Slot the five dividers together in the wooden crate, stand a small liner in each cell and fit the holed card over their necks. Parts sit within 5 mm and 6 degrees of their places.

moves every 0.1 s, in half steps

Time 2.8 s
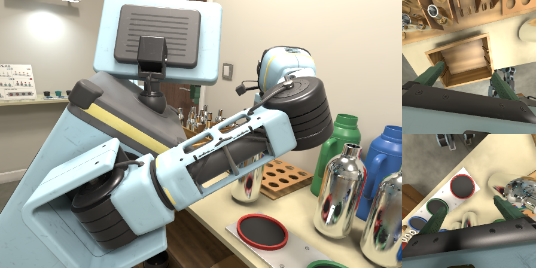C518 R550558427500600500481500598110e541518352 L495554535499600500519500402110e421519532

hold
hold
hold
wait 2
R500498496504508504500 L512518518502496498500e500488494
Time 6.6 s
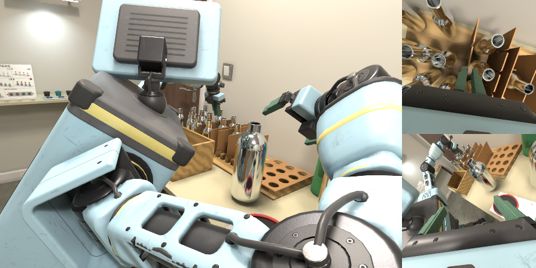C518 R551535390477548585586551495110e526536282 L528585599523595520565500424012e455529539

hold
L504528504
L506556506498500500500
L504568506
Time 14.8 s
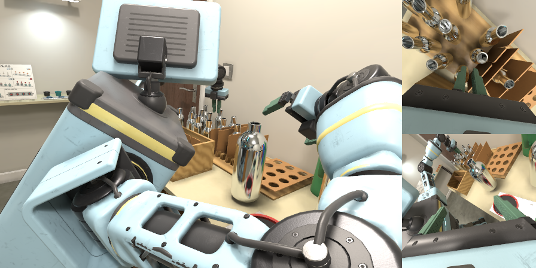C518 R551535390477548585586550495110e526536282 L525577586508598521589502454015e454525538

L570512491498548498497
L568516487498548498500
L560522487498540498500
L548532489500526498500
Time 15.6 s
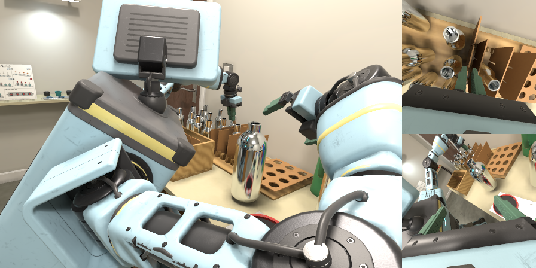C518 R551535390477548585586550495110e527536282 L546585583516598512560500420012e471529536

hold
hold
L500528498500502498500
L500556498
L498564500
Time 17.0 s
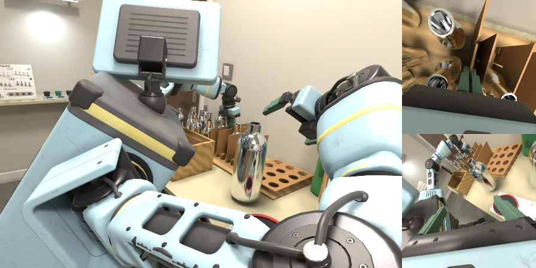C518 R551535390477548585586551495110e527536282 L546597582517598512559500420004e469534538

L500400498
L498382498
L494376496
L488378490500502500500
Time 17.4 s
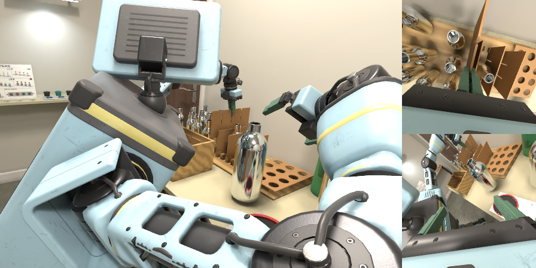C518 R551535390477548585586551495110e527536282 L545573582517598512559499420004e470525534

L468390472500514500500
L449400451500528500500
L431416437500538500500e412468503
L425430431500542502500e408484505
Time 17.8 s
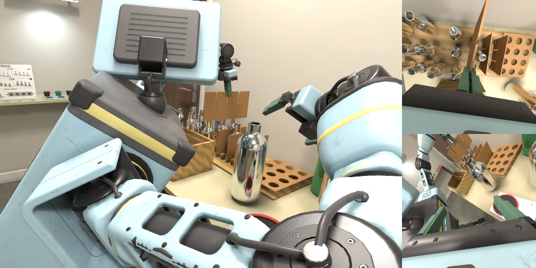C518 R551535390477548585586551495110e527536282 L538553574520598510548500412004e458517533

L419440427500544502500e410502511
L419446427500546502500
L417454429500546502500
L417460431500546502500e434520505
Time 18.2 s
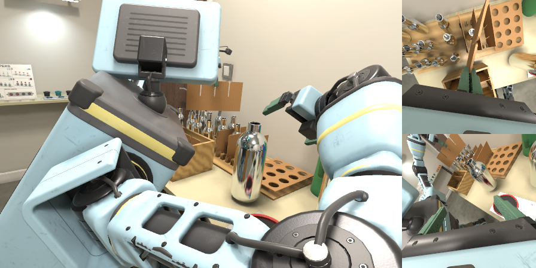C518 R551535390477548585586551495110e526536282 L518538557522598503512501401004e440520536

L417470433500548502500e434512497
L415478435500548502500e432508491
L415492439500548502500e430512489
L415504443498548502500e430518489
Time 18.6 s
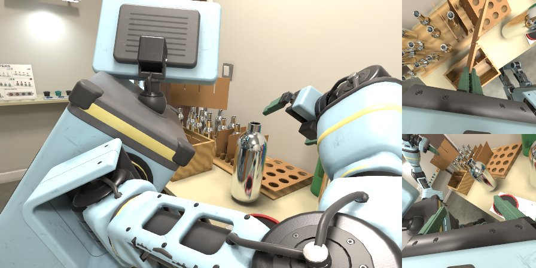C518 R551535390477548585586551495110e527536282 L501533544521598497481501402004e425523534

L419520449498546502500e430524487
L423536455500546502500e426528483
L430550465500548502500e426522475
L436562473500548502500e424514465
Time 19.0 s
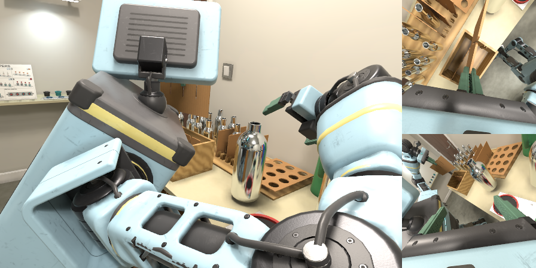C518 R551535390477548585586551495110e526536282 L482540533518598489444501417004e408528531

L446570481500544502500e429506459
L456572485500540502500e437496453
L468570490500524500500e451494457
L482564496500508500500e464506474
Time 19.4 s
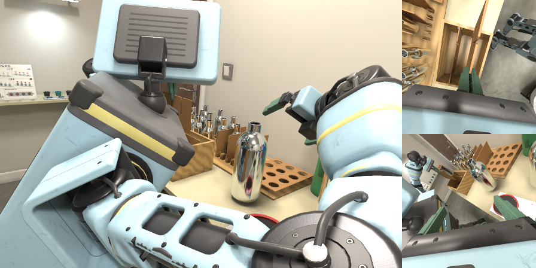C518 R551535390477548585586551495110e527536282 L473553530514598484424500435004e394529521

L492540498
L496518500
L498504500
hold
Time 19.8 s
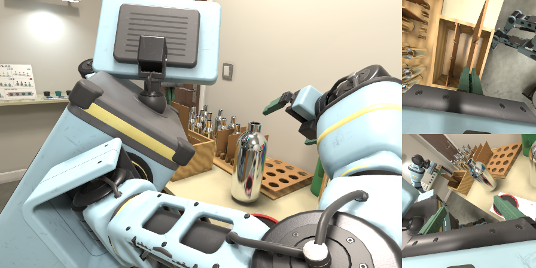C518 R551535390477548585586551495110e526536282 L471561530513598484423500436004e392530520

hold
hold
L502512500496500496500
L502522500492500494500
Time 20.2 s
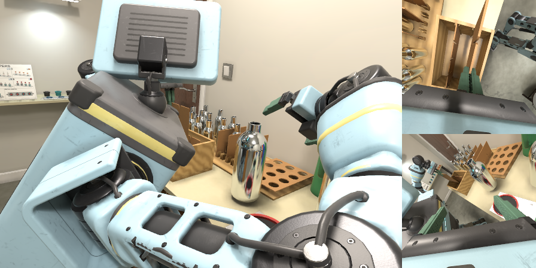C518 R551535390477548585586551495110e526536282 L471563529515597482423500436004e392531520

L500524500494500496500
L498518502
L498512502
L500510502
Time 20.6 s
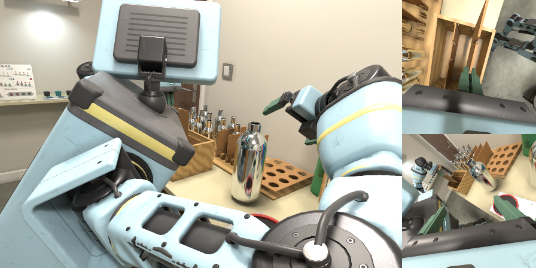C518 R551535390477548585586551495110e526536282 L471566530516597480423500436004e390533519

L502514498504500504500
L506524494506500506500
L506544494
L502564498502500500500
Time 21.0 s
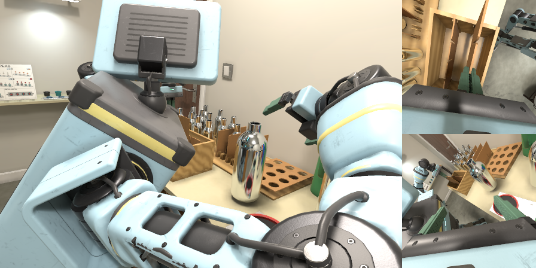C518 R551535390477548585586551495110e526536282 L472574529513598483423499436004e391533520

L500582500
L500592500
L500588500
L500576502
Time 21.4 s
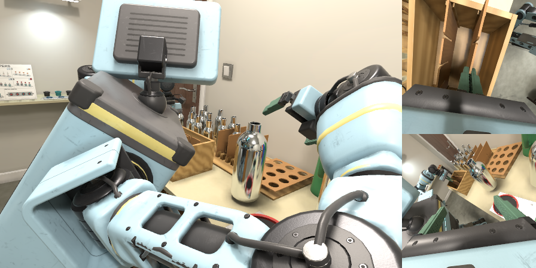C518 R551535390477548585586551495110e526536282 L471593529514598483423500436004e389536519

L500552500
L500528500
L500512500
hold
hold
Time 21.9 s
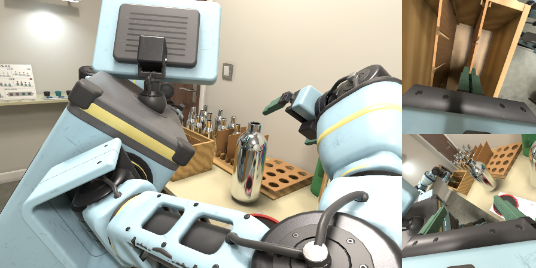C518 R551535390477548585586550495110e526536282 L471599529514598483423500436004e389536520

L500502500500500500521
hold
hold
hold
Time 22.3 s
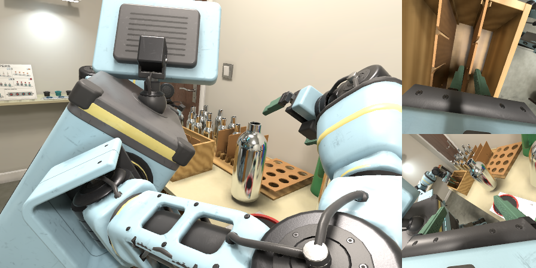C518 R551535390477548585586551495110e526536282 L471599529514598483423500436024e389537520

L502482500
L502452500
L510426498500494500500
L526410494500486502500
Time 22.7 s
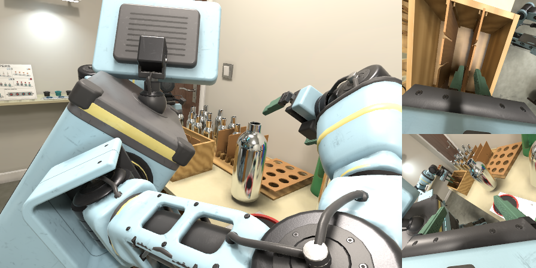C518 R551535390477548585586551495110e527536282 L472590529514598484424500434025e389535520

L546408493498474502500e538486529
L564422493498462500500
L578438499498456500500
L588454513500454500500
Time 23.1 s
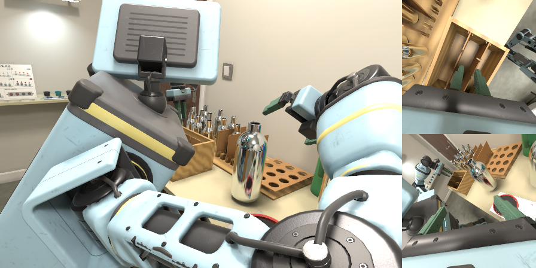C518 R551535390477548585586550495110e526536282 L485572528517598488444500417025e400531527

L592472529500454500500
L595486541498454500500
L587496547498456500500
L577504549500460500500e574514531
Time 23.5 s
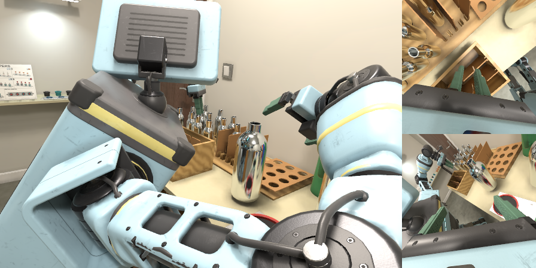C518 R551535390477548585586551495110e526536282 L505568536519598494475499403025e419530536

L567506547500466500500e566510523
L565508549500466500500e562500515
L565512553502466500500
L565516555502464500500
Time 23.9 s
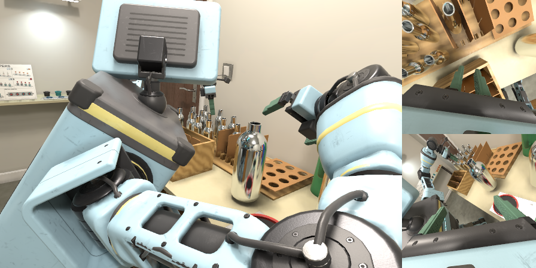C518 R551535390477548585586550495110e526536282 L520570547519598499501499400025e433529539

L571516559500462498500
L577520567500460498500
L581526575502456500500
L585530579502454500500
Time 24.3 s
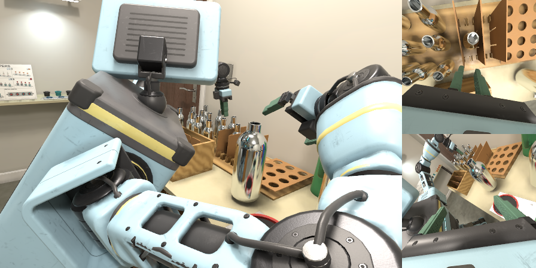C518 R551535390477548585586550495110e526536282 L533574559518598504527499404025e452521536

L581532575502458500500
L573534573502462500500
L561536563500468498500
L545544545502480498500
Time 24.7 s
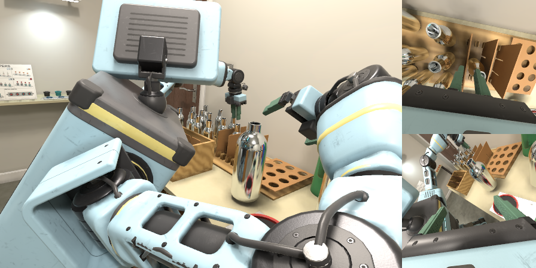C518 R551535390477548585586550495110e526536282 L552582576515598509557499418025e477525532

L528542526502492500500
L514526514
L506510508
L502502504502500498500
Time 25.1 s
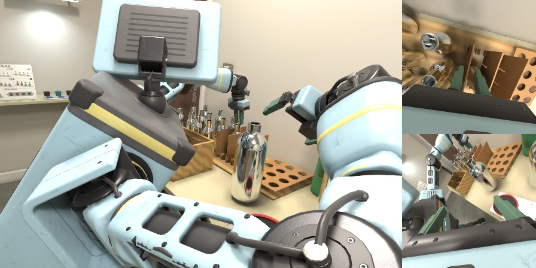C518 R551535390477548585586550495110e526536282 L555588580514598511560500420025e484530530

hold
hold
L500526500
L500554500500502502500
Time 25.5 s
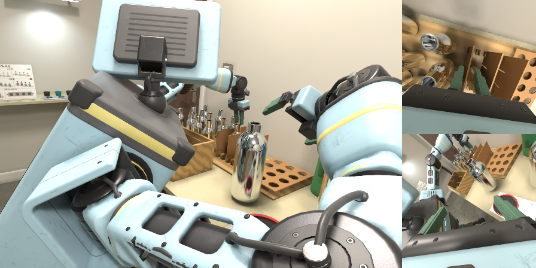C518 R551535390477548585586551495110e526536282 L556589580515598511560500420025e483531531

L500564500
L500556500
L500538498
L500518500500500498476
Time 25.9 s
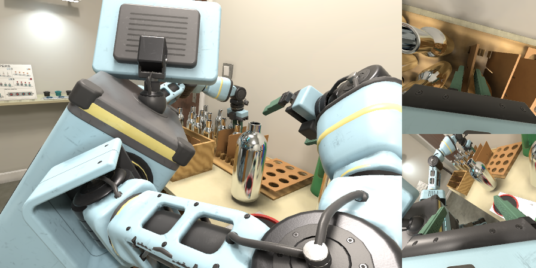C518 R551535390477548585586551495110e526536282 L555602580514598511559500420025e483535532

hold
hold
hold
L500494500
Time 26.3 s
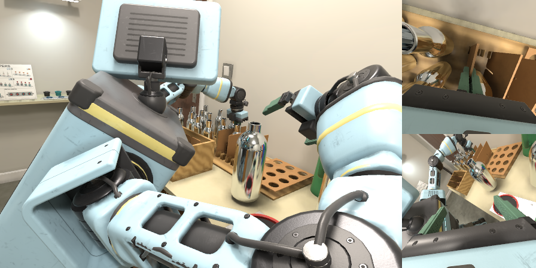C518 R551535390477548585586551495110e526536282 L555603580515598511559500419004e483535533

L500468500
L500436498
L496404496
L486388494
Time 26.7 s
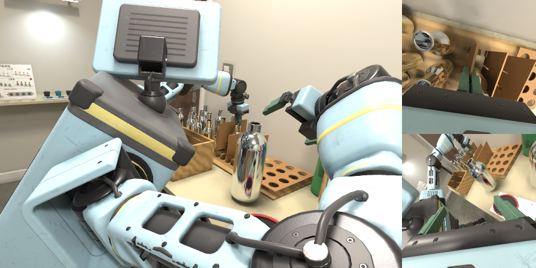C518 R551535390477548585586551495110e526536282 L555590580515598511559500420003e482531531

L464388486e464440492
L440398477500498502500e430438499
L418414465e400448511
L409430457500498502500
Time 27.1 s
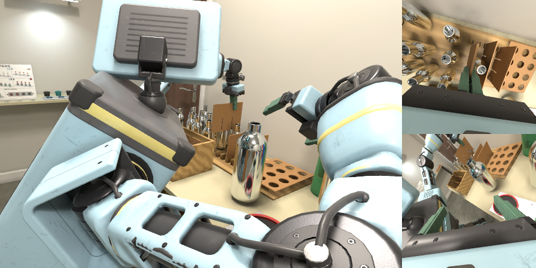C518 R551535390477548585586551495110e527536282 L543567575515598512560500420003e467518532

L407446447
L407458437498496502500
L409472429
L413482421498498502500
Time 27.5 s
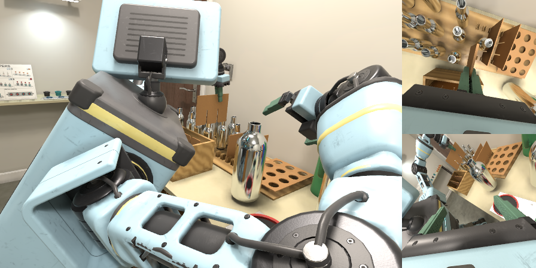C518 R551535390477548585586551495110e527536282 L523557561515598512562500422003e442517534

L415494413500498502500e406524501
L417504407500498502500e412526497
L421514403498498502500e422526493
L427522403498496502500
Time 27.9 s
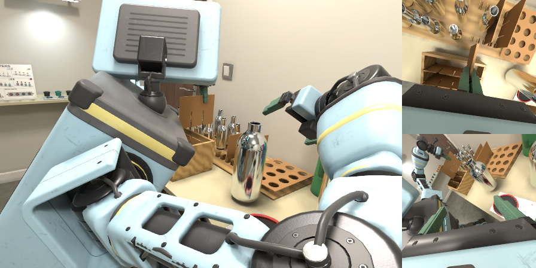C518 R551535390477548585586551495110e527536282 L505557542515598513563500423003e422522533

L443530419
L463536445
L480528470
L490514486
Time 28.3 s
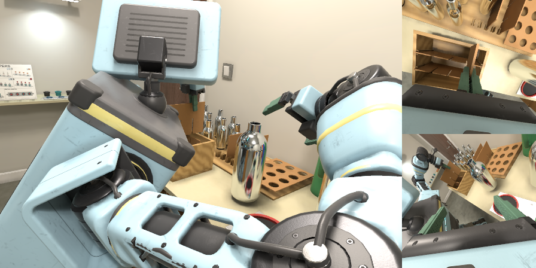C518 R551535390477548585586551495110e526536282 L496564529514598512564500423003e413525531

L496506494
hold
hold
L502506502
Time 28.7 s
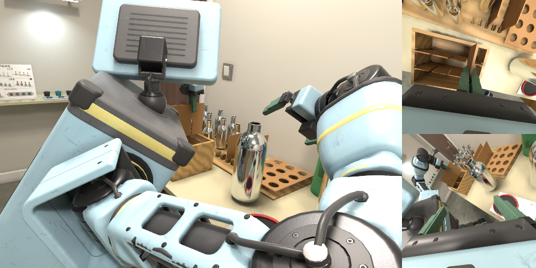C518 R551535390477548585586551495110e527536282 L496564528514598512564500423003e413526531

L504512504
L502522504
L500532502
L500544500
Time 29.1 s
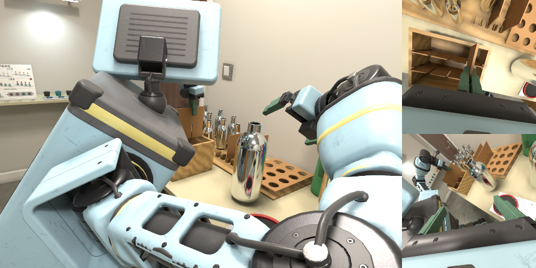C518 R551535390477548585586551495110e527536282 L496569529514598512564500423003e412527532

L502558500
L502578500
L500594500
L500602500
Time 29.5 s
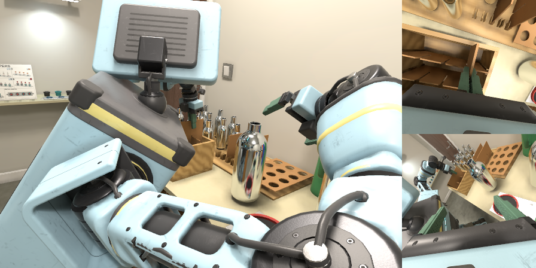C518 R551535390477548585586551495110e527536282 L496586529514598512564500423003e412529533

L500596500
L500570500
L498572500500500502500
L504506508498500502500
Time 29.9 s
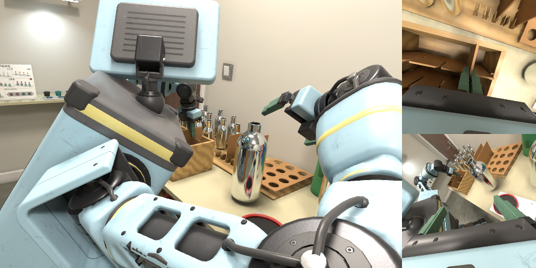C518 R551535388477548585586550495110e526536282 L496593529516598514564501423003e412529533

hold
R500496504
hold
hold
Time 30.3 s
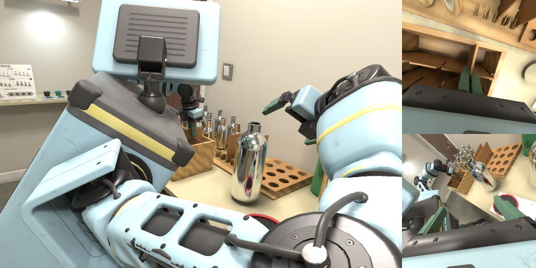C518 R551535389477548585586550495110e526536282 L496593529515598513564500423003e412529533

L502504502
L502502502
L500500500
L500500500500500498509
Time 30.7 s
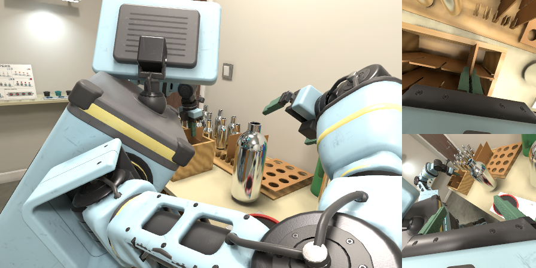C518 R551535390477548585586550495110e526536282 L496593529515598513564500423003e412529533

L500498500
L500496500500500500500
L498496500
L496496498
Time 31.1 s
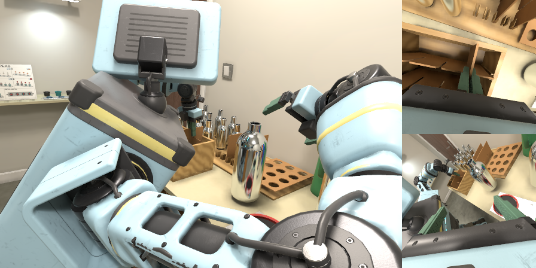C518 R551535390477548585586551495110e526536282 L496592529515598513564500423004e412529532

L492498492
L486500488
L480500486
L478502482500500502509
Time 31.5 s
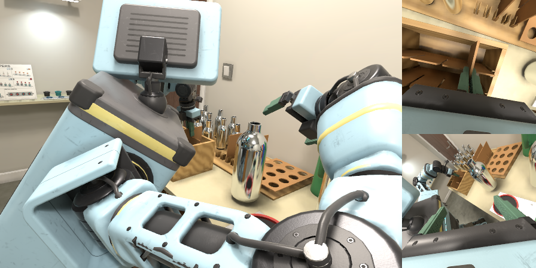C518 R552535390477548585586551495110e526536282 L494592528516598513564500423004e409528531

L480500484500500502500
L484500488
L490500494
hold
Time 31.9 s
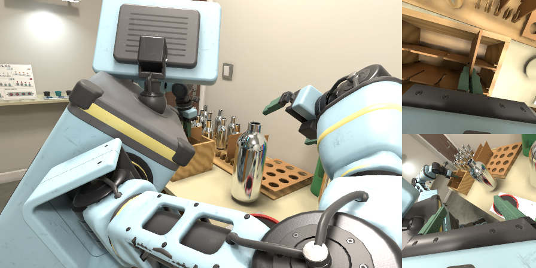C518 R551535390477548585586551495110e526536282 L491592525515598513564500423004e407526529

hold
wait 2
L500508500
L502518502
L502530502
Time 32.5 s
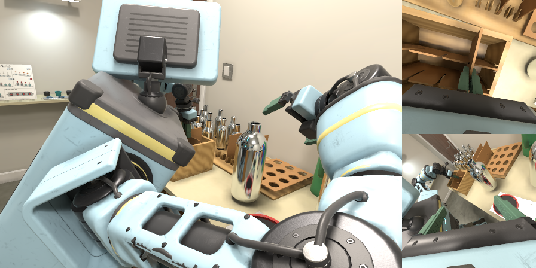C518 R551535390477548585586551495110e526536282 L491594525515598513564500423004e408527529

L502536502
L500532500
L500526500
L500518500
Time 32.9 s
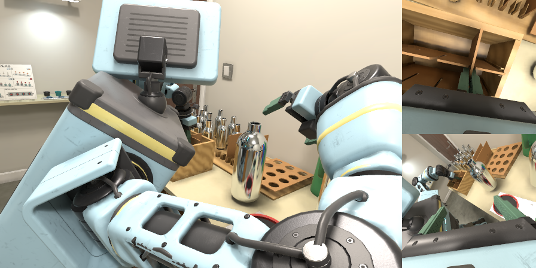C518 R551535390477548585586551495110e526536282 L491601525515598513564500423004e409528530

L500512500
hold
hold
hold
L500502500500500500520
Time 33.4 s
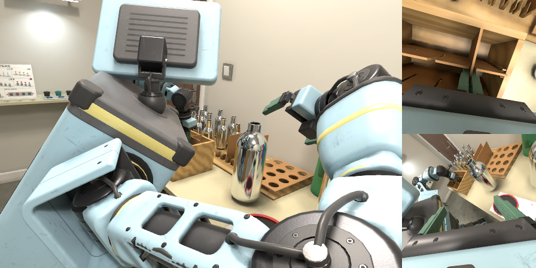C518 R551535390477548585586551495110e526536282 L491602525515598513564500423004e410528531

hold
hold
hold
L500482500
